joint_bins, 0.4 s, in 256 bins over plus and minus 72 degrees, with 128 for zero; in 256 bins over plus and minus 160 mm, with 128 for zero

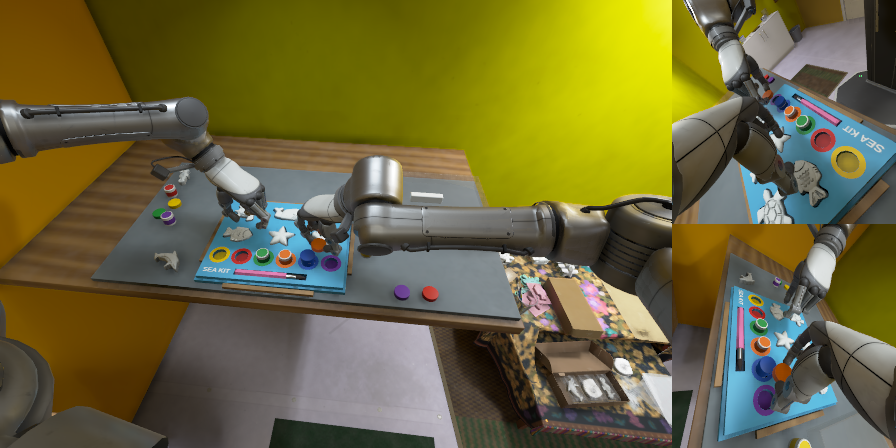R joints 74 25 -80 109 52 -53 40, 518 170 75, 0 2 -100, 39 92 1, 16, tips 16 28 122, 18 71 123, 7 49 68, -11 47 60. L joints 63 80 -71 105 126 -60 -70, 533 340 79, 0 -1 -100, 8 100 -1, 27, tips 15 -20 122, 17 -80 124, 6 -47 80, -11 -43 71. Torso joints 670. Base. Head 15 46. Camera 115 24 573, 68 18 -71, 26 -96 0

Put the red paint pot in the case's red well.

125 109 128 120 108 108 159 2 128 128 128 128 128 128 128 128 128 128 128 128 124 136 126 114 130 140 140 67 128 128 128 128 128 128 128 128 128 128 128 128 129 128 128 128 128 128
